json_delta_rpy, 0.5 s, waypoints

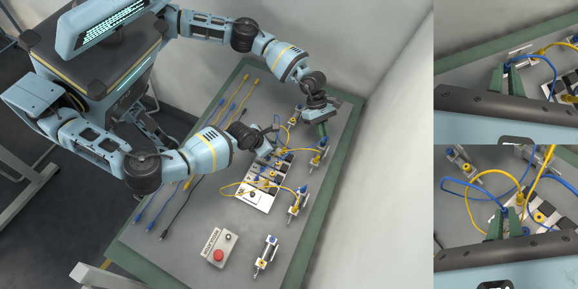R 634 111 84, 40 55 -74, 82 -58 1, 11. L 786 228 85, 56 -40 -73, -57 -82 1, 11. Base. Camera 719 -430 939, -26 44 -86, 87 49 -1

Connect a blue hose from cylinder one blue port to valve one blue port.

{"right": {"position": {"x": 1.5, "y": -1.1, "z": -14.9}, "rotation": {"roll": -0.7, "pitch": 0.7, "yaw": 0.1}, "grip": 0.00}, "left": {"position": {"x": 0.5, "y": -0.4, "z": -14.7}, "rotation": {"roll": 0.5, "pitch": 0.7, "yaw": 0.0}, "grip": 0.00}, "base": {"forward": 0.1, "left": 0.0, "turn_left": 0.0}}
